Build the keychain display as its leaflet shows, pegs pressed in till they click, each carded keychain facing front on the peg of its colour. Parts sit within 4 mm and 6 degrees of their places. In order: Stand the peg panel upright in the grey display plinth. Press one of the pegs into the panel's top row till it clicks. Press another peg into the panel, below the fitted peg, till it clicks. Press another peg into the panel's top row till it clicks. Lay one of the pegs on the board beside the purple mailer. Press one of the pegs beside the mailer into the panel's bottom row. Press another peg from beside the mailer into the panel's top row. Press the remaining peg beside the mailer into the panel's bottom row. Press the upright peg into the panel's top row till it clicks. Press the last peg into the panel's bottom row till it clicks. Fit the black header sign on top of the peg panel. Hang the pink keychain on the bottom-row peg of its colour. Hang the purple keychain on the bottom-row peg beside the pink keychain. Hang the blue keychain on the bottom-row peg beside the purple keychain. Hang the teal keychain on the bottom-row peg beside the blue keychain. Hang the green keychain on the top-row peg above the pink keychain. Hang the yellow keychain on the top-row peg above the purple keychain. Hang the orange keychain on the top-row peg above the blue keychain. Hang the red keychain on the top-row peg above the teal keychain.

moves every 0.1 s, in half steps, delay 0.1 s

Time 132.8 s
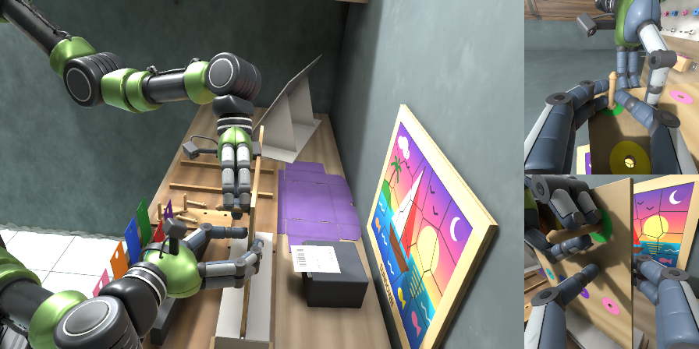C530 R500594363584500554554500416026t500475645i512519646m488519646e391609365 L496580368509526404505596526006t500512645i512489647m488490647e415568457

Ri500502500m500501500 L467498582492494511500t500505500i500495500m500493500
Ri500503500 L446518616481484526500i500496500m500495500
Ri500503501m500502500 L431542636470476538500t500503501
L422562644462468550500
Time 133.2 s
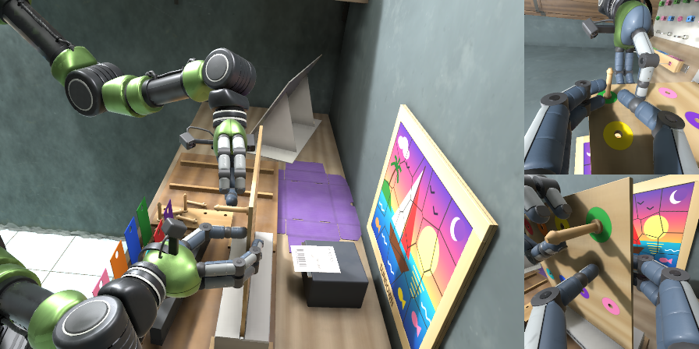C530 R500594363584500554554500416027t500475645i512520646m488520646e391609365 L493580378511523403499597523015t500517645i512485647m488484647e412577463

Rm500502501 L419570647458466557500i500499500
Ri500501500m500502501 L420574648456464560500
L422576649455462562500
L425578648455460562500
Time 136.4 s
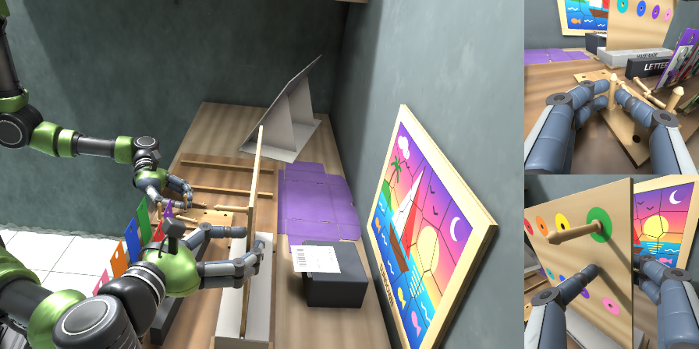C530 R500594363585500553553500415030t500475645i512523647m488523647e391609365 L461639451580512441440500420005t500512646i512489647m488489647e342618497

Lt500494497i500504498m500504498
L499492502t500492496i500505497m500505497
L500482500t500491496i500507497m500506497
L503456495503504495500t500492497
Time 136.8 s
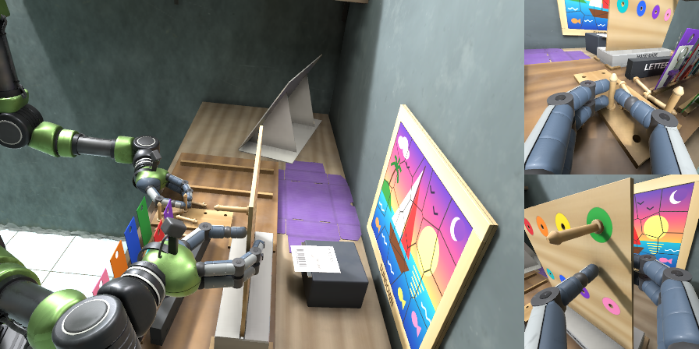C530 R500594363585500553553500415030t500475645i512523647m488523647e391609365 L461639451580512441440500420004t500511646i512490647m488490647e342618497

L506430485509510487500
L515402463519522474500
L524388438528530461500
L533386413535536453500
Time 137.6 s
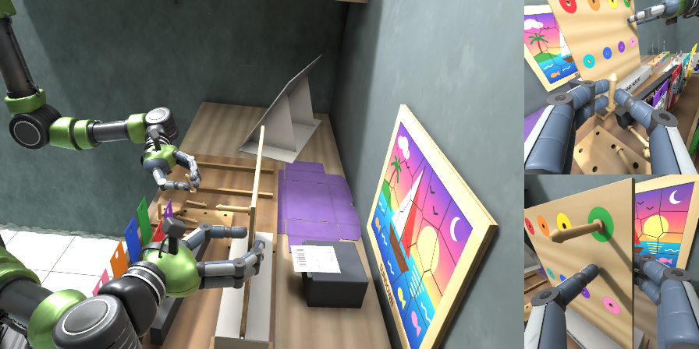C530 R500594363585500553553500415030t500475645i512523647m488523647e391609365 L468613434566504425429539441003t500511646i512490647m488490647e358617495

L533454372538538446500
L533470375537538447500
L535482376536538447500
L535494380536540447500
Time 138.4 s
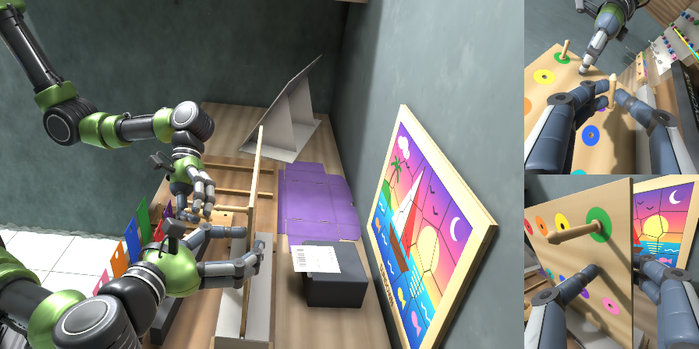C530 R500594363585500553553500415030t500475645i512523647m488523647e391609365 L479605393532508405456589493003t500511646i512490647m488490647e390603478

L537514393534540446500
L541514399532538449500
L543512412529534454500
L546508441520524467500
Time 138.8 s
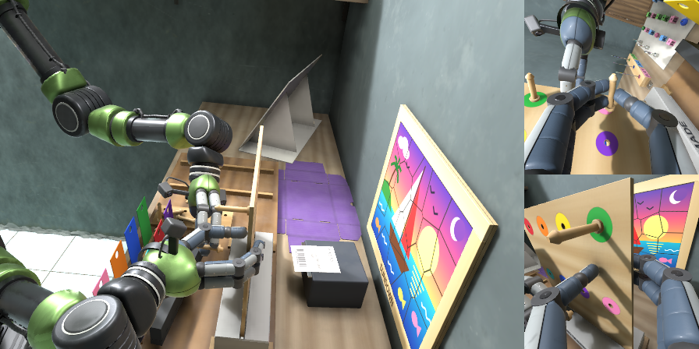C530 R500594363585500553553500415030t500475645i512523647m488523647e391609365 L485608376514519403485597516003t500511646i512490647m488490647e402589466

L544502469
L533500490
hold
hold
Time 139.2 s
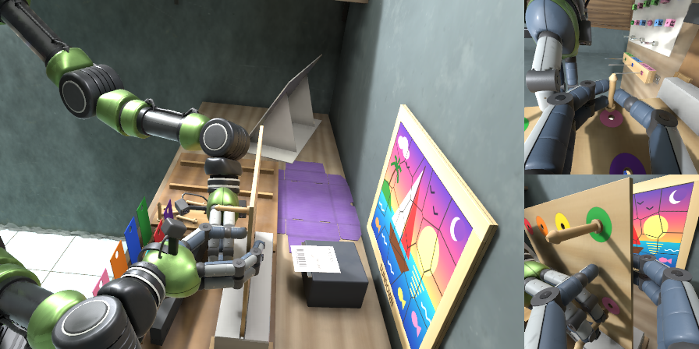C530 R500594363585500553553500415030t500475645i512523647m488523647e391609365 L492610368506525403501597525003t500511646i512490647m488490647e411574459

hold
hold
hold
hold
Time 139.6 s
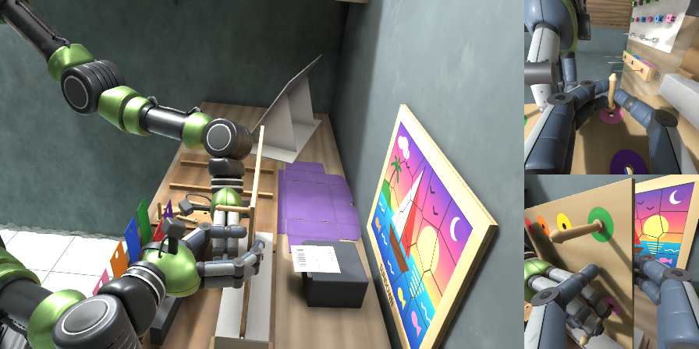C530 R500594363585500553553500415030t500475645i512523647m488523647e391609365 L493610368507525404501597526003t500511646i512490647m488490647e412573458

hold
L495496504
hold
hold
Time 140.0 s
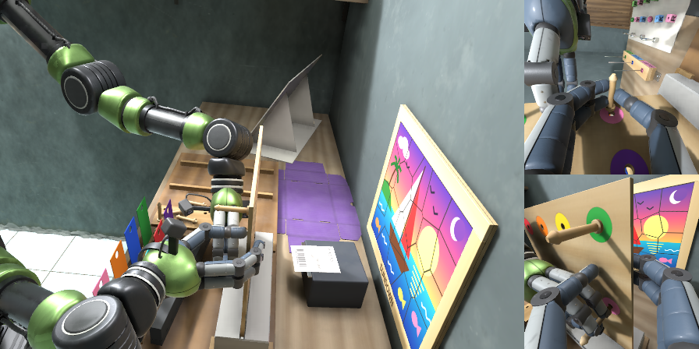C530 R500594363585500553553500415030t500475645i512523647m488523647e391609365 L493610368507525404501597526003t500511646i512490647m488490647e412573458

hold
hold
L496502503500498496500
L495504504499494493500
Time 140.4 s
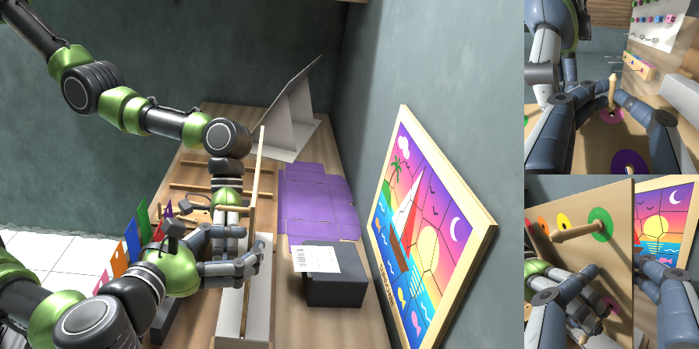C530 R500594363585500553553500415030t500475645i512523647m488523647e391609365 L493610368507525404501597526003t500511646i512490647m488490647e412573458

L498504504
L501502503500496496500
L505498503
L505498503
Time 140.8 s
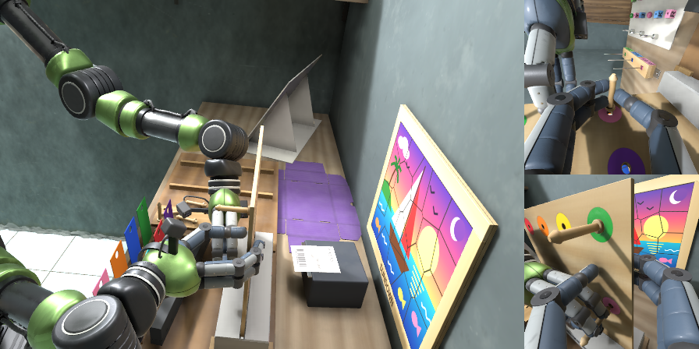C530 R500594363585500553553500415030t500475645i512523647m488523647e391609365 L493610368510525404503597526003t500511646i512490647m488490647e410576459

hold
L504496502
hold
hold
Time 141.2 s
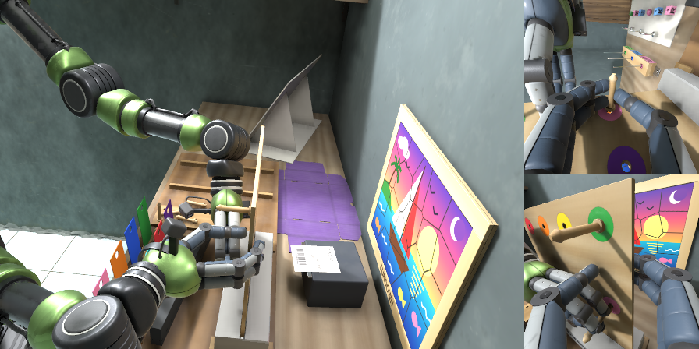C530 R500594363585500553553500415030t500475645i512523647m488523647e391609365 L494611368510525404503597526003t500511646i512490647m488490647e411575459

hold
hold
R495498502m500500499 Lt500487494i500512495m500510496
L496498503499502497500t500479489i500518491m500517493
R492498502 L501498503t500475486i500521489m500520491
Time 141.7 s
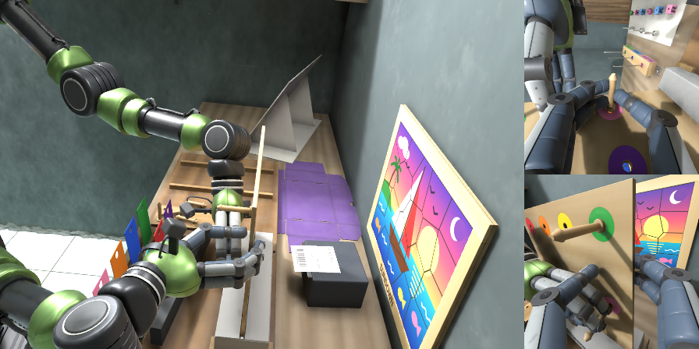C530 R500594363584500553553500416031t500475645i512523647m488523647e391609365 L494610368510525404503597526003t500510645i512490647m488491647e412574459

R492498502 L504498502i500521489
R490498501i500499500m500499500 L508498502
R490498501m500498500 L511498501
R490498501 L511496501
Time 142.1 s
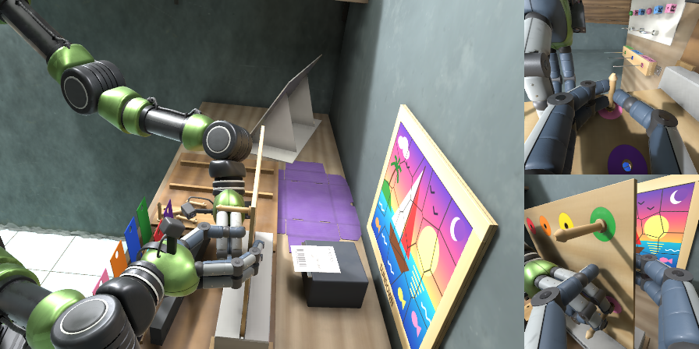C530 R499594363584500554554500416032t500475645i512525647m488525647e390609365 L495611368509525404505597526002t500509645i512491646m488491647e412573458

R490498501i500497499m500496499 L512496502
Ri500496499m500495499
Ri500495498 L508496502
Ri500494498m500493498
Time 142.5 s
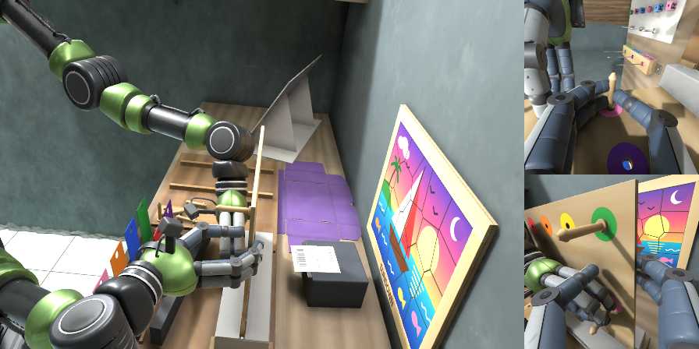C530 R499594363584500554554500416034t500475645i512526648m488527647e390609365 L496611368509525404505597525001t500509645i512491646m488491647e414570458

hold
R496498500i500493498m500492498 L504496502
R498498499i500492498m500491498 L501496503
R500498500 L496496503
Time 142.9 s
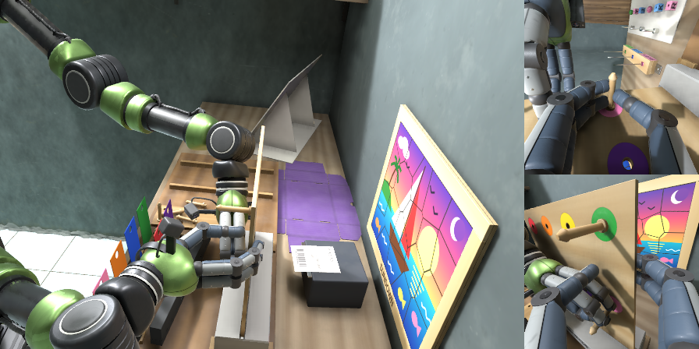C530 R499594363584500554554500416033t500475645i512526647m488526647e390609365 L496611368509525404505597526001t500509645i512491647m488491647e414569458

R502498501i500492498m500491497 L492496502
L492496502
Li500520490m500520490
Ri500497499m500496499
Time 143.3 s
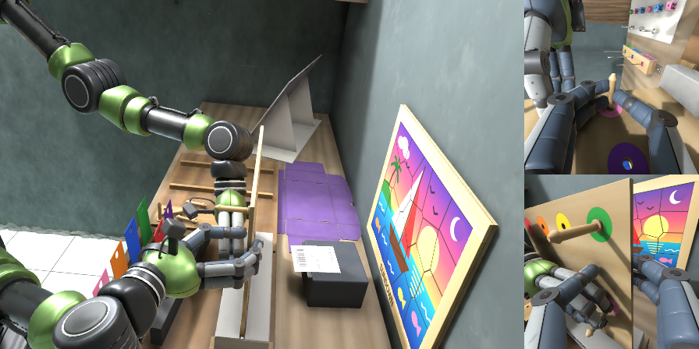C530 R500594363584500554554500416027t500475645i512520646m488520645e391609365 L495611368509525404505597526001t500509645i512491646m488491647e413572458

Ri500499500m500498500
Ri500501500m500499500
hold
Ri500502500m500500501 Lt500487494i500510496m500510496
Rm500501501 L495496502t500499500i500501500m500501500
Ri500502501 L494496503t500501500i500499500m500499500
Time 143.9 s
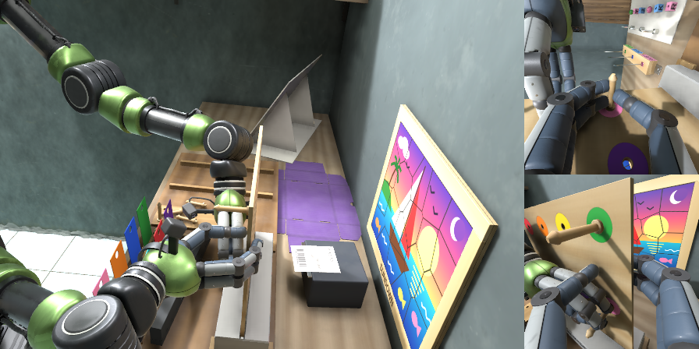C530 R500594363584500553553500416028t500475645i512520646m488520646e391609365 L495611368510525404505597526002t500510645i512490647m488491647e413572458

Ri500502501m500501500 L493496508t500502500i500497500m500497500
Rm500501500 L489494528503500499500t500503499i500496499m500496499
Rm500502500 L480490562505500498500t500506499i500494499m500494499
Ri500501500 L469494599519504494500t500505500i500495500m500495500
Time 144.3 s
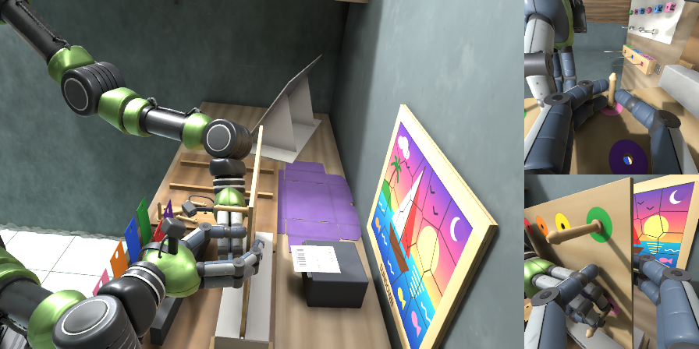C530 R500594363585500553553500415029t500475645i512522647m488521646e390609365 L495610370510526404505596526009t500513645i512487646m488487646e412574459

L461504627540508490500
L456516645558512486500
L455524651568514484500
L456530653572514484500
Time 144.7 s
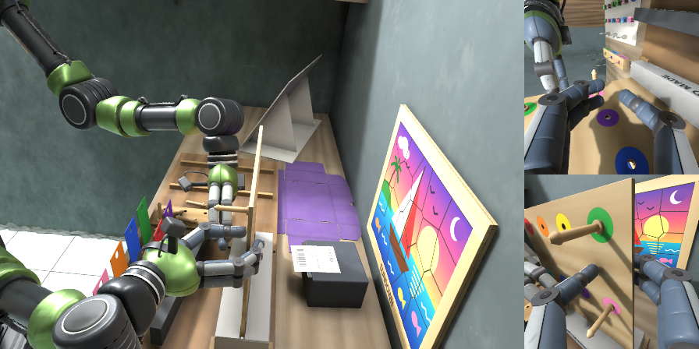C530 R500594363585500553553500415030t500475645i512523647m488523646e390609365 L489612389508544411512588545017t500517645i512483647m488484647e406586466

L456530653573514483500
L454532653576514482500
L451534653577514483500
L447536649579514484500
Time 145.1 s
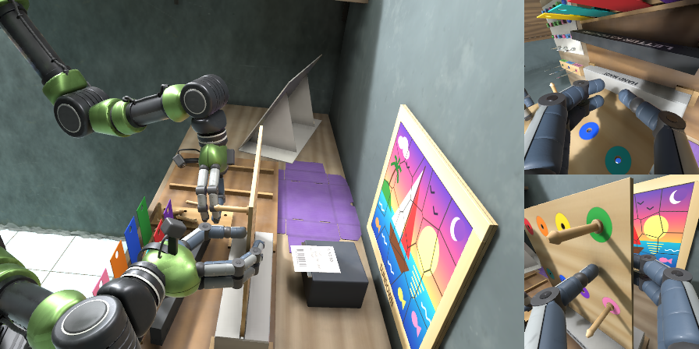C530 R500594363585500553553500415030t500475645i512523647m488523646e391609365 L483618414508575434524563574017t500517645i512483647m488483647e400593470

L441538643582514483500
L432540618585512486500
L418542581587508495500
L423546542576506507500
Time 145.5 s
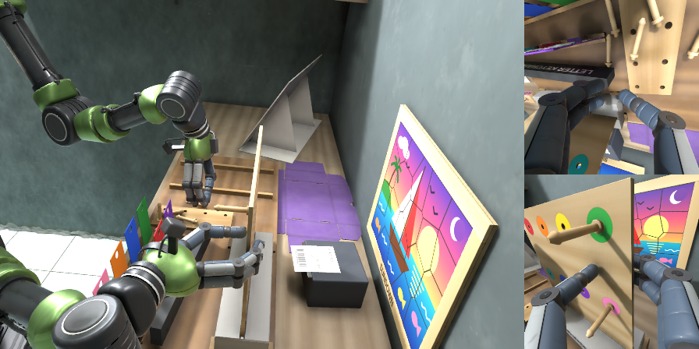C530 R500594363585500553553500415030t500475645i512523647m488523646e391609365 L474624436513595471534524591017t500517645i512483647m488483647e391600472

L446552516554504522500
L472546505530502528500
L490530501
L496514503
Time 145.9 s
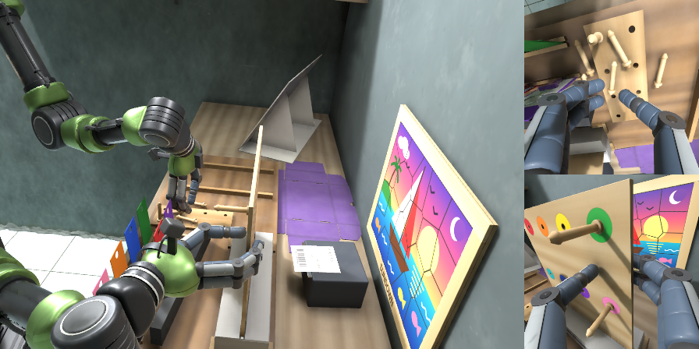C530 R500594363585500553553500415030t500475645i512523647m488523646e391609365 L466632440503600499535500594017t500517645i512483647m488483647e387601468

hold
hold
hold
hold
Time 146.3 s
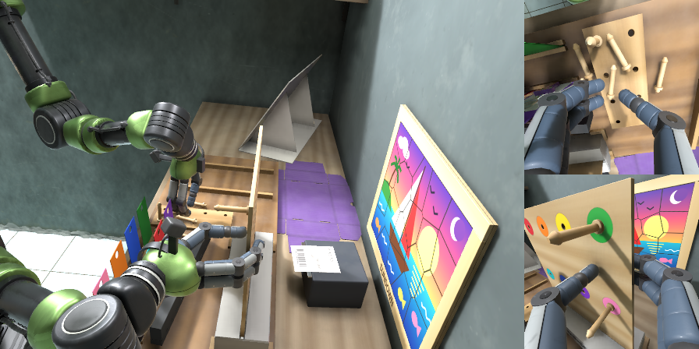C530 R500594363585500553553500415030t500475645i512523647m488523646e391609365 L465633440500600500534500594017t500517645i512483647m488483647e388600467

hold
L499500502
hold
L497500501
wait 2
L499520502
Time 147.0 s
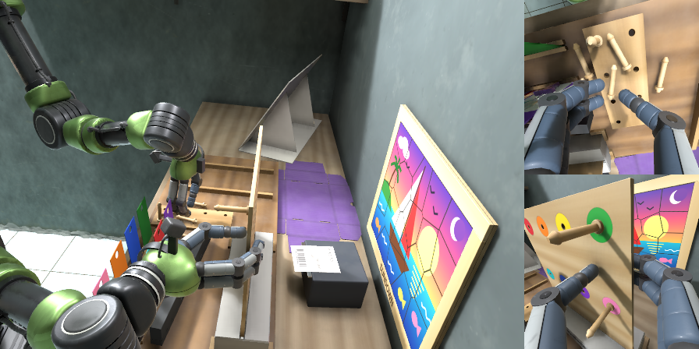C530 R500594363585500553553500415030t500475645i512523647m488523646e391609365 L465633440500600500535500594017t500517645i512483647m488483647e388600467

L499540502
L499548502
L497538501
L497522501
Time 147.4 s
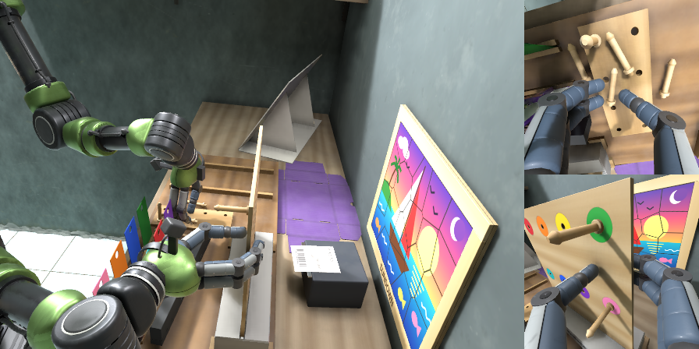C530 R500594363585500553553500415030t500475645i512523647m488523646e391609365 L466639440500600500534500594017t500517645i512483647m488483647e388601468

hold
hold
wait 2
Lt500496500i500505500m500505500
hold
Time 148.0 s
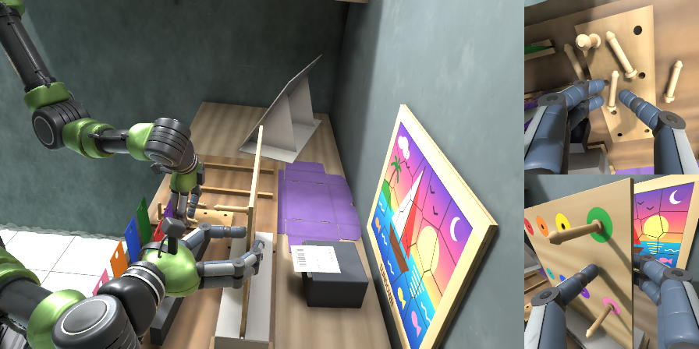C530 R500594363585500553553500415030t500475645i512523647m488523646e391609365 L466641440500600500535500594017t500517645i512483647m488483647e387601468

Li500505500m500505500
Lt500496501i500501500m500505500
Lt500496501m500505500
Lt500495500m500505500
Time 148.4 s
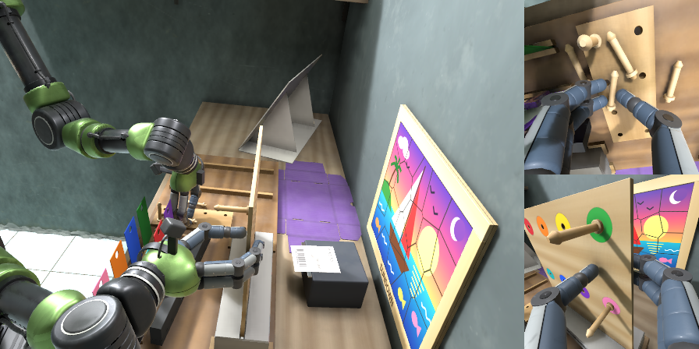C530 R500594363585500553553500415030t500475645i512523647m488523646e391609365 L466641440500600500535500594009t500513645i512485647m488489647e387601468

Lt500494500m500503500
Lt500497499i500503499m500502499
hold
Lt500499498m500503498
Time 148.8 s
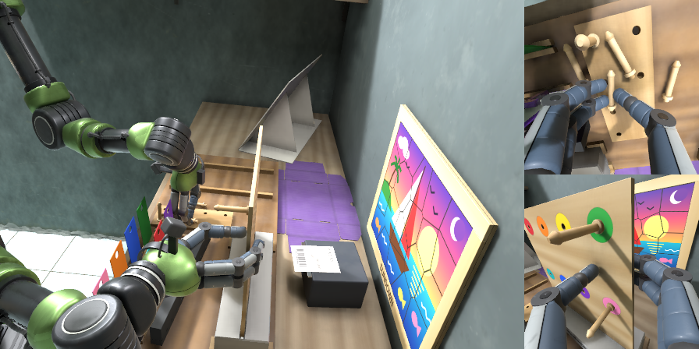C530 R500594363585500553553500415030t500475645i512523647m488523646e391609365 L466641440500600500534500594005t500510646i512486647m488490648e387601468

hold
hold
hold
hold
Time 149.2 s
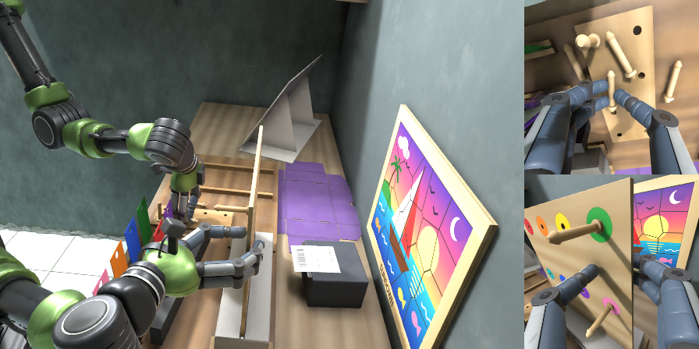C530 R500594363585500553553500415030t500475645i512523647m488523646e391609365 L466641440500600500535500594004t500511645i512488646m488491647e387601468

hold
hold
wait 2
L499496502
L499492502
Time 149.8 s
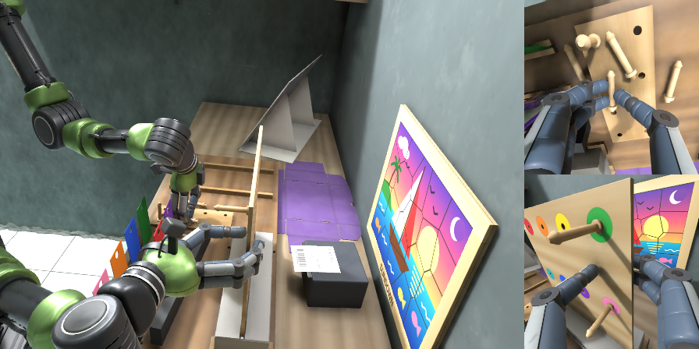C530 R500594363585500553553500415030t500475645i512523647m488523646e391609365 L466641440500600500535500594004t500511645i512488646m488491647e387601468

L499486502
L499478502
L497470501
L497464501
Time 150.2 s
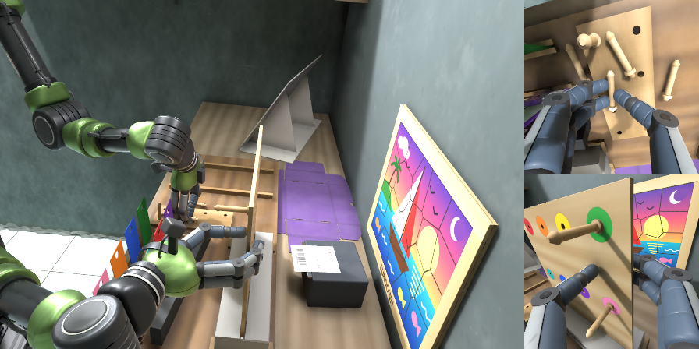C530 R500594363585500553553500415030t500475645i512523647m488523646e391609365 L466639440500600500535500594004t500511645i512488646m488491647e387601468

L497462501
L497466501
L497476501
L499486502
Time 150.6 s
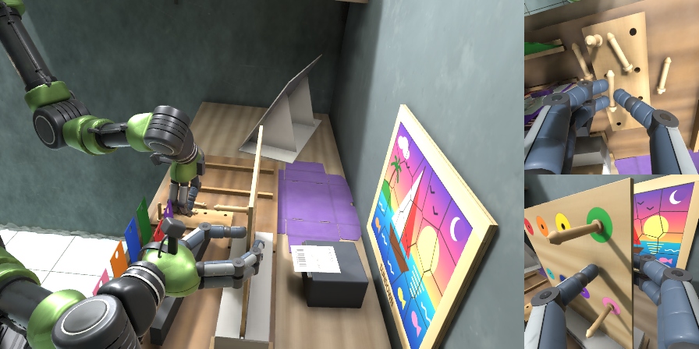C530 R500594363585500553553500415030t500475645i512523647m488523646e391609365 L466634440500600500535500594004t500511645i512488646m488491647e388600467

hold
hold
hold
L527506530499502497500
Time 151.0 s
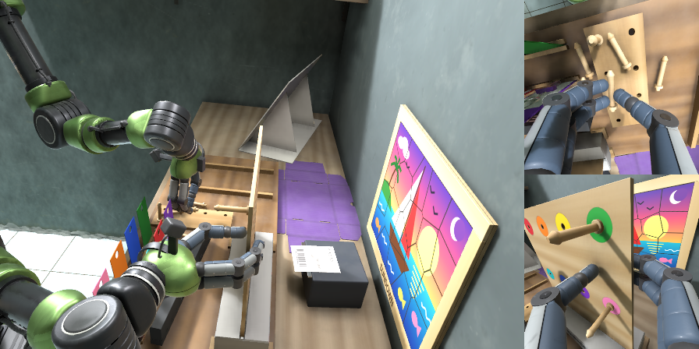C530 R500594363585500553553500415030t500475645i512523647m488523646e391609365 L466633440500600500535500594004t500511645i512488646m488491647e389600467

L555514562500500496500
L577512594499496497500
L580506609500490500500
L573494617501484503500
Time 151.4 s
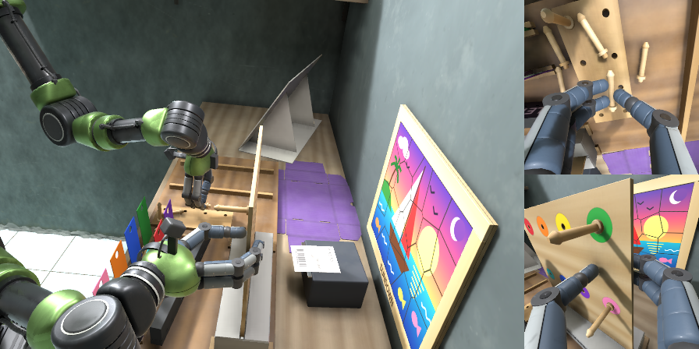C530 R500594363585500553553500415030t500475645i512523647m488523646e391609365 L474634449501600500534500594004t500511645i512488646m488491647e391599470

L567488620500482504500
L561488619502480505500
L557494610502482505500
L539510580
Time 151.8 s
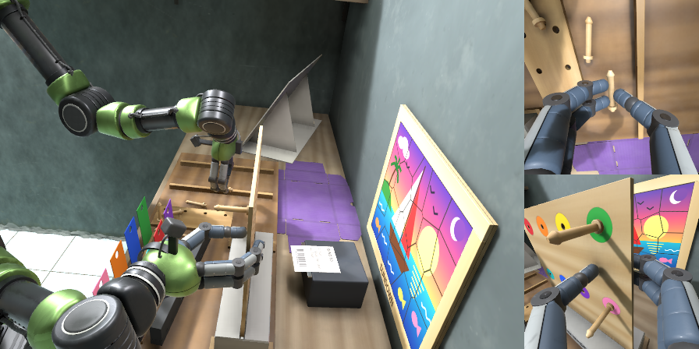C530 R500594363585500553553500415030t500475645i512523647m488523646e391609365 L485633467498600500525500597004t500511645i512488646m488491647e400595476

L522526548
L506526519500498500500
hold
hold
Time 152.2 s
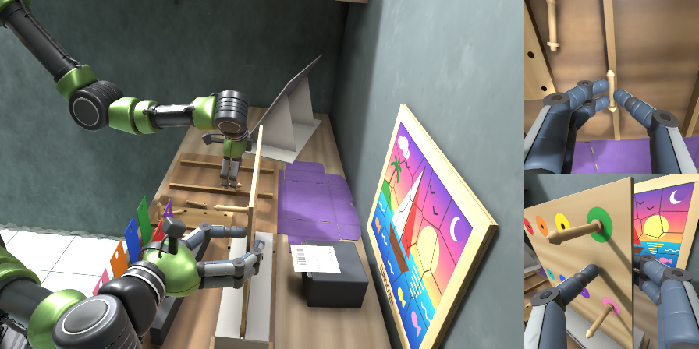C530 R500594363585500553553500415030t500475645i512523647m488523646e391609365 L490636475497600500521500598004t500511645i512488646m488491647e404592480

hold
hold
L497504505500498500500
L496506507499496502500
L496508507
